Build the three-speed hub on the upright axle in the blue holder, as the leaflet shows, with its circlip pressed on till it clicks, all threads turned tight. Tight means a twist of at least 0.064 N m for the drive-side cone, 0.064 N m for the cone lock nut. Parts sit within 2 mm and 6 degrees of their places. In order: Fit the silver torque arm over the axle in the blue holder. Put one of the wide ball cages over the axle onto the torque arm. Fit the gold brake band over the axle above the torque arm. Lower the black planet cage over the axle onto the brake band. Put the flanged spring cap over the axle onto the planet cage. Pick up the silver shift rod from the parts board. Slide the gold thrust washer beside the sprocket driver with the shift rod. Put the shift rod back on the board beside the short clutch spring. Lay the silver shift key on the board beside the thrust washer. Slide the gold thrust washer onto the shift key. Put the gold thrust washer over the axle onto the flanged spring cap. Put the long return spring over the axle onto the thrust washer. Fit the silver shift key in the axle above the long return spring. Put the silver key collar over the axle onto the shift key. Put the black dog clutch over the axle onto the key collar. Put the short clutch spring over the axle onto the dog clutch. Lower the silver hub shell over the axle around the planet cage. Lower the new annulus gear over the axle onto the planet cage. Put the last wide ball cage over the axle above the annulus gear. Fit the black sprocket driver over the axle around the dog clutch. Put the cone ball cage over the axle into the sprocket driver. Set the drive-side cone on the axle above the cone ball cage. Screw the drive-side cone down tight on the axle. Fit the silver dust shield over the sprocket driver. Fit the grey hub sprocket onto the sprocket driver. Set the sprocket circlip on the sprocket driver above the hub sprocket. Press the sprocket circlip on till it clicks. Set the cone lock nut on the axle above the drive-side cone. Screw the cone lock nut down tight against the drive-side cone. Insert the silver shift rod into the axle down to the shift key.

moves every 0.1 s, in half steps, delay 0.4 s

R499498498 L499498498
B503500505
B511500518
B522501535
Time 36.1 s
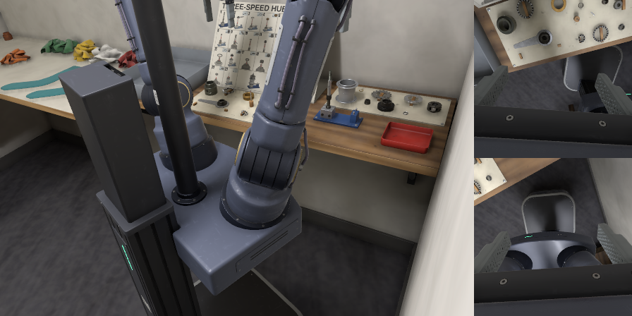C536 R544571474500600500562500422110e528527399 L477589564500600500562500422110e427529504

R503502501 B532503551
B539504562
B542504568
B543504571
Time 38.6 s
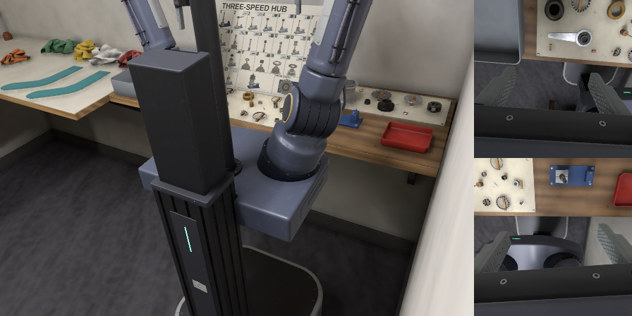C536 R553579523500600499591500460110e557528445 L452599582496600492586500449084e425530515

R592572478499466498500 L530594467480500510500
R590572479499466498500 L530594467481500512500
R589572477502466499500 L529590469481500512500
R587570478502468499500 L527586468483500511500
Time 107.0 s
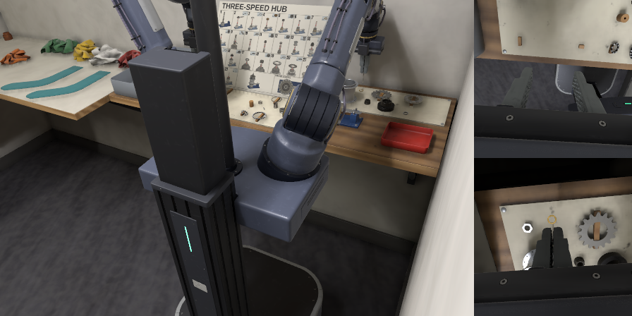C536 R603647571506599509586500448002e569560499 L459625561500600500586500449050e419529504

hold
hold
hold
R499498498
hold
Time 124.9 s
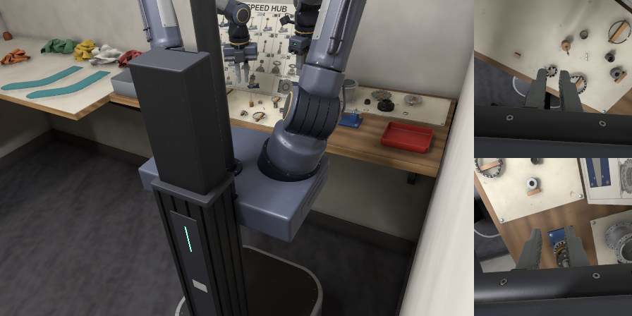C536 R545627539495600505569500572028e559534469 L494639554500600500600500494015e437532525

R603476455497514499500 L520550494501492497500e542522530
R604486454498514496500 L507540496e529518521
R605494455498514496500 L502526499
R607498454496514497500 L499514498500500500500
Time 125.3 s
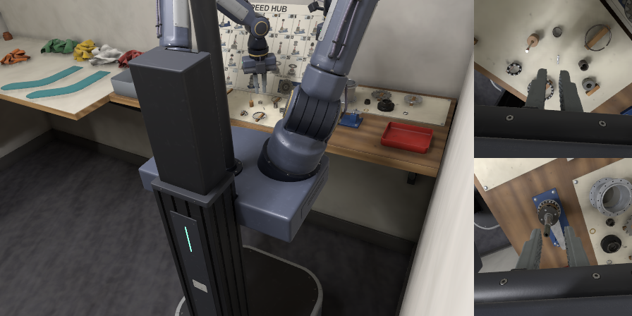C536 R565617530496600504575500566028e563531456 L507649551500600500599500512015e452535533

R607500454497514499500
R607500454499514498500
R606502453498516496500
R594512459496514497500
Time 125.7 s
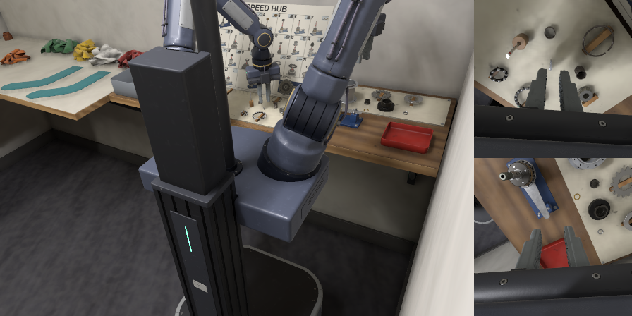C536 R589615520498600503582500557028e566532448 L509657551500600500599500515015e459539538

R581526465497512499500
R562546473499508498500
R544560480499506498500
R523566488
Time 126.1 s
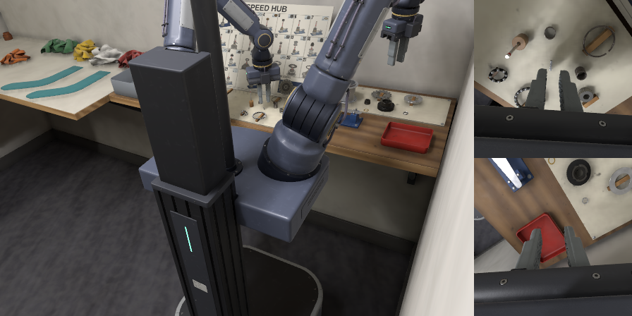C536 R609615512499600502587500549028e569533448 L509657551500600500599500515015e459539538

R509564495e514512527
R499548498e508508521
R497530499
R497514499
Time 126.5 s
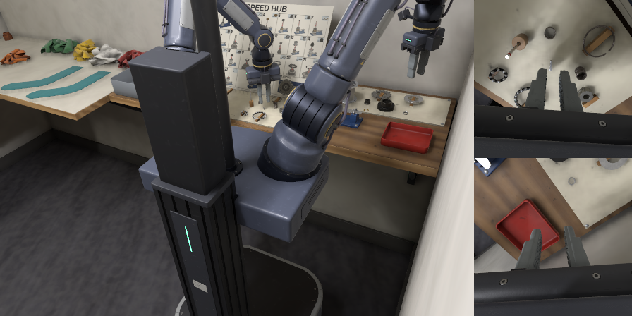C536 R621625507499600500590501544028e574536451 L509657551500600500599500515015e459539538

hold
hold
hold
hold
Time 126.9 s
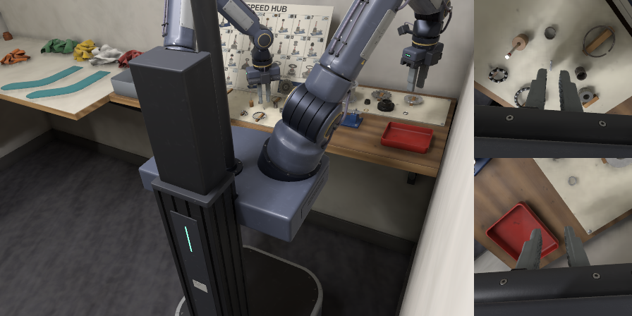C536 R621635507499600500590500545028e576538455 L509657551500600500599500515015e459539538

hold
R496496500 L496498500
hold
L496500500
L498500501
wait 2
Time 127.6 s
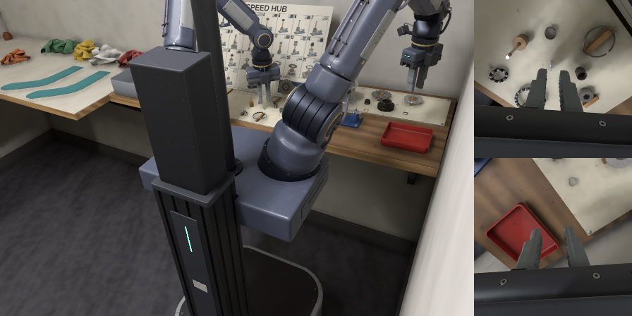C536 R621635507500600500590500544028e576538455 L509657551500600500599500515015e459539538

L496506497
L496516497
L496526497500498500500
L497530499
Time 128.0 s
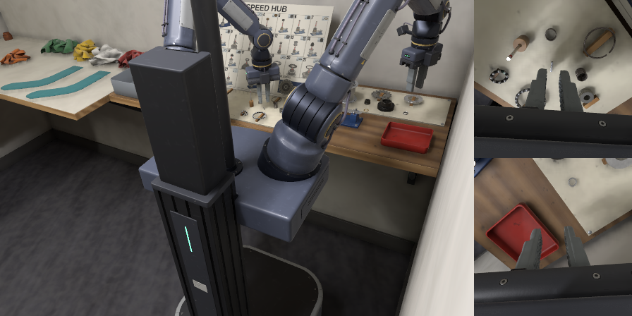C536 R621634507500600500590500544028e576538455 L509657551500600500599500515015e459539538

L497524499
L497518499
L499510498
L499506498
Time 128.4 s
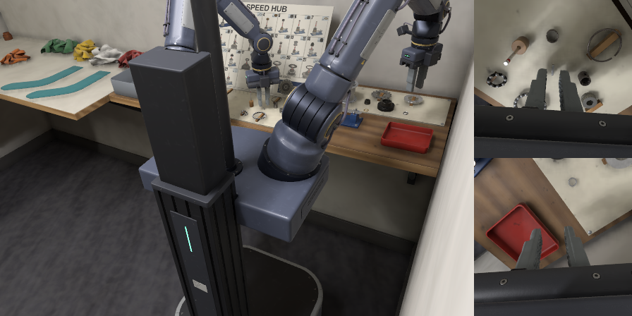C536 R621635507500600500590500544028e576538455 L509662551500600500599500516015e462541540

hold
hold
R496498493500506500500
R492494484500512500522 L499500498
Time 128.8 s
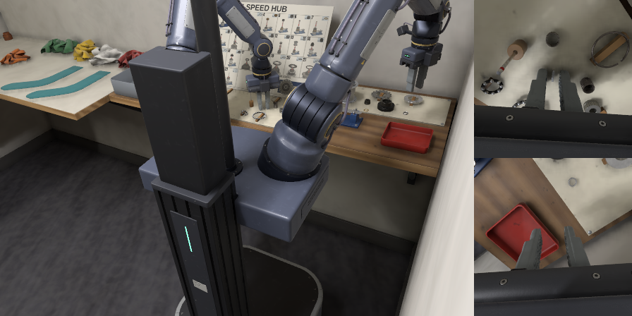C536 R621634507500600500590500544028e576538455 L509664551500600500599500516015e464542541

R486490469500522500500
R479486455500532500500 L498498496500500500485
R474482439500546500500
R470480428500554500500
R466478421500560500500
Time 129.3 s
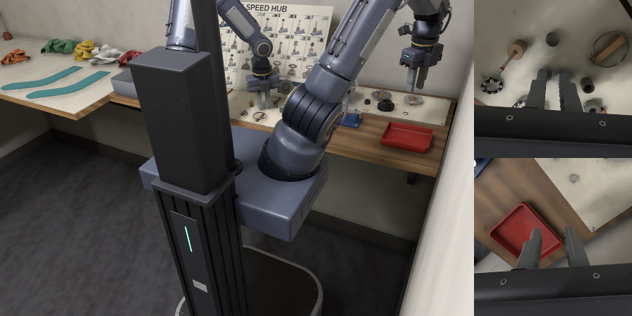C536 R620634505500600500592500539028e576537454 L509664551500600500599500516015e464542541

R464476417500562500500
R465476419498562501500
R468478424498558501500
R474482435500550500500
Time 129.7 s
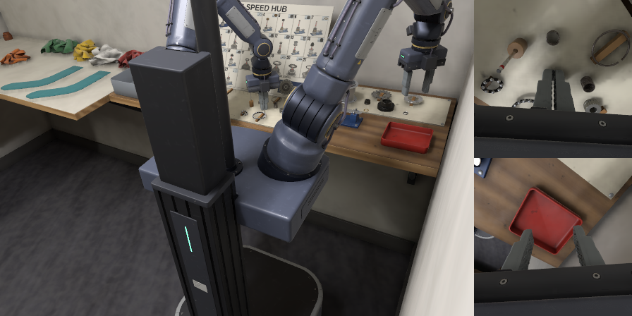C536 R614630491500600501600500502050e567532441 L509664551500600500599500516002e464542541

R476486445500540500500 L498498501
R482490460498528501500 L497492499
R487492475498518501500 L497484499
L499466498
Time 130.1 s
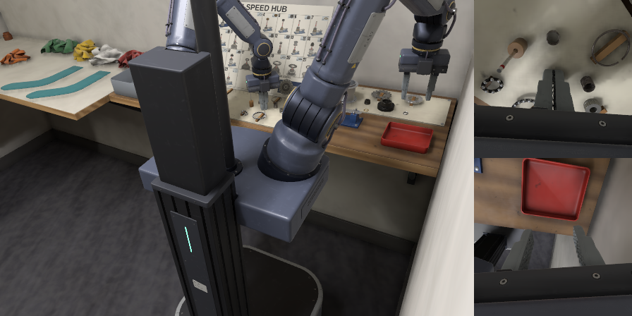C536 R608626476500600501592500462050e558529428 L509664551500600500599500516001e464542541

L500448500
R499498498500500500500 L500424500
L502410499
L512408494500502500500
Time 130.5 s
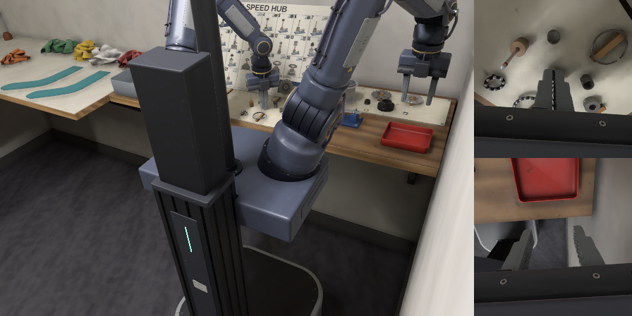C536 R606625470500600500586500449050e555529423 L508662551500600500599500516001e463541540

L527416491500506500500
L546436485500512500500
L567456482500516500500
L587478476500520500500
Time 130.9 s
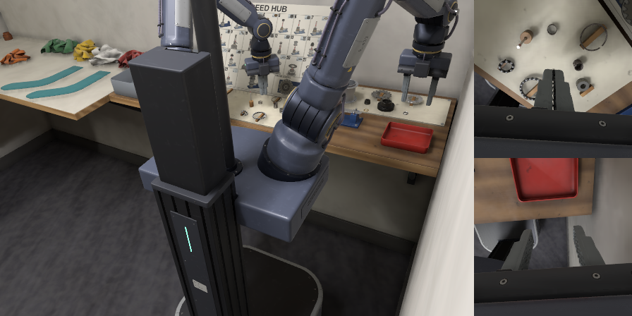C536 R606625470500600500586500449050e555529423 L509646551500600500599500516001e455536534

L600490472500524500500e573524519
L608498470500526500500
L608498470500526500500
L610498469499528498500
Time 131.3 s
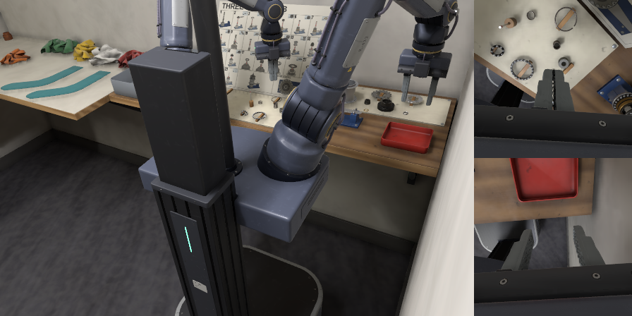C536 R606625470500600500586500449050e555529423 L520635548500600500600500507001e454534531

L610500469501528497500
L608500470501526497500
L604502471502526499500
L601512473500524500500
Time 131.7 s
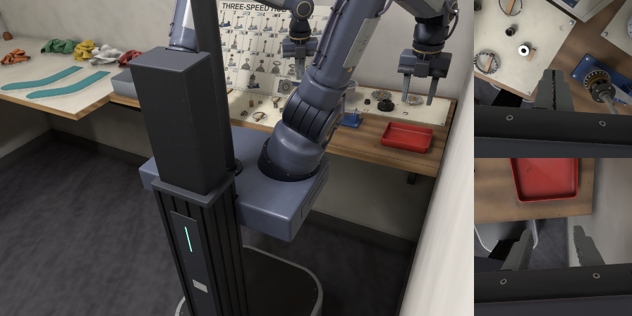C536 R606625470500600500586500449050e555529423 L542634542499600500599501488001e471540534

L598526472499524498500
L588542475499522498500
L582556476501520497500
L567570482502516499500
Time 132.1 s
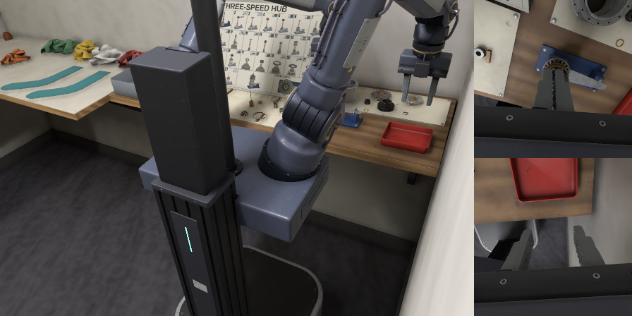C536 R606625470500600500586500449050e555529423 L565634536499600500595501470001e489548533

L557580484501514497500e561580487
L544574489501512497500e546572493
L532562493501508497500
L520542494
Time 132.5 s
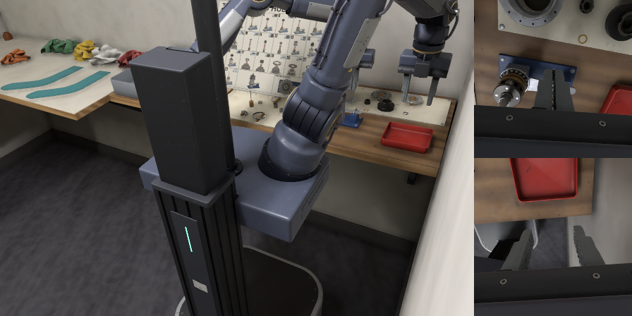C536 R606625470500600500586500449050e555529423 L585646531499600500589501455001e510566528

L507528496500502500500
hold
L498504501
hold
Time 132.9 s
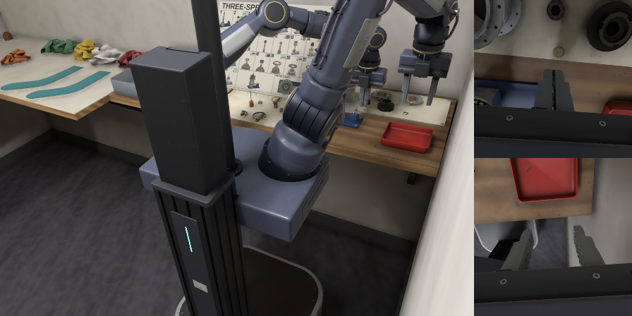C536 R606625470500600500586500449050e555529423 L592658529500600500586500449001e516577526

hold
hold
hold
hold
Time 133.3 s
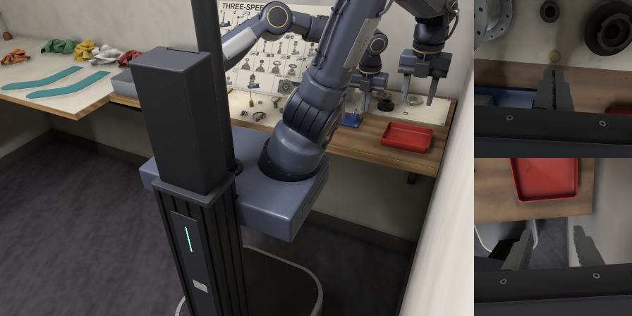C536 R606625470500600500586500449050e555529423 L593661529500600500586500449001e518580526

L497496499
hold
hold
L495498498
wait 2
L497504499
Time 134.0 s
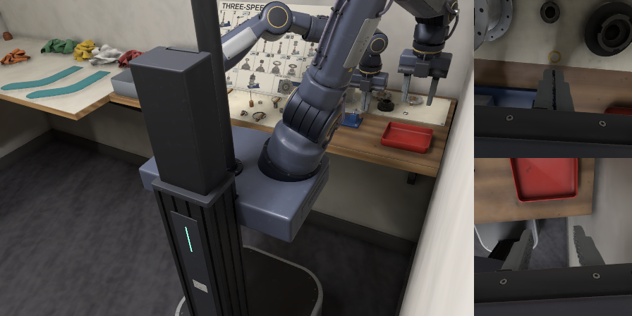C536 R606625470500600500586500449050e555529423 L593661529500600500586500449001e518580526

L497510499
L496516497
L496518497
L496516497
